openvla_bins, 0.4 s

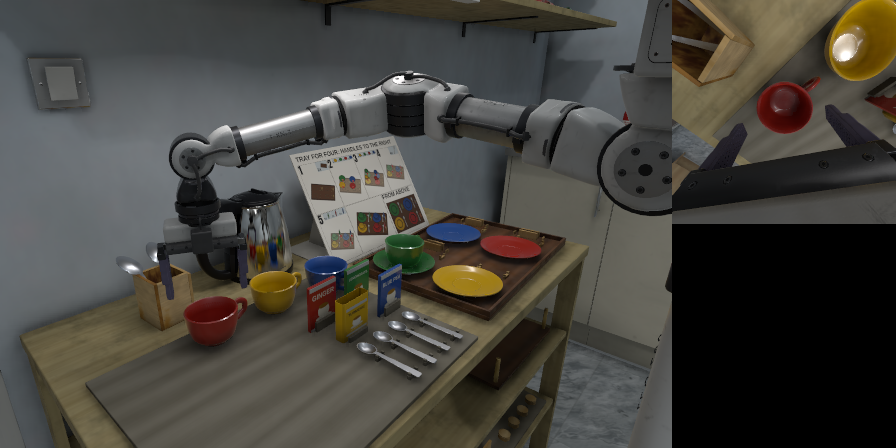R -221 105 742, 1 94 33, 95 -11 30, 110. Base. Camera 461, -1 -94 -34

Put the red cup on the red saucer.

129 150 134 128 128 128 255 128 128 128
